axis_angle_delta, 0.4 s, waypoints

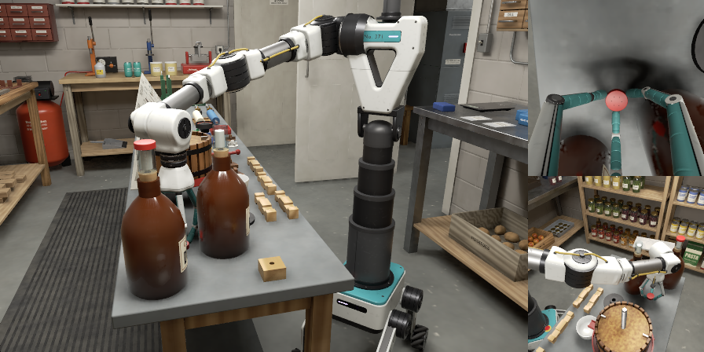R 719 -247 13, 0 0 -100, -42 91 0, 38, tips 0 -25 200, 23 13 200, -22 12 200. Camera 1372 422 508, -79 -51 -33, -54 84 0

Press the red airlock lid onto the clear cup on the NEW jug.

position: 0.0 0.0 0.0; gripper: 2.0; thumb: 0.0 1.3 -0.4; index: -1.7 -1.0 -0.6; middle: 1.7 -1.0 -0.6
